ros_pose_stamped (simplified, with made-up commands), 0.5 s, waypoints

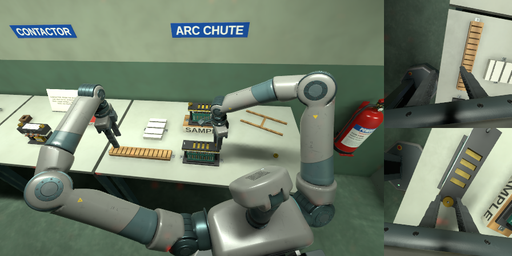R 465 10 149, 0 0 -100, 100 3 0, 35. L 498 483 278, 0 0 -100, 100 0 0, 60. Base. Camera -109 203 923, 68 -8 -73, -18 -98 -6
right_pose: {position: {x: 0.4652, y: 0.0098, z: 0.1494}, orientation: {x: 0.696, y: 0.718, z: -0.002, w: 0.001}}
right_gripper: {position: 0.0354}
left_pose: {position: {x: 0.4976, y: 0.4831, z: 0.2778}, orientation: {x: -0.708, y: -0.706, z: 0.000, w: 0.001}}
left_gripper: {position: 0.0599}
base: {forward: 0.0000, left: 0.0000, turn_left: 0.000}

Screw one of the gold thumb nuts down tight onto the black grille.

right_pose: {position: {x: 0.4653, y: 0.0095, z: 0.1489}, orientation: {x: 0.159, y: 0.987, z: 0.000, w: -0.001}}
left_pose: {position: {x: 0.4982, y: 0.4825, z: 0.2777}, orientation: {x: -0.708, y: -0.706, z: 0.000, w: 0.001}}
base: {forward: 0.0001, left: 0.0000, turn_left: 0.000}
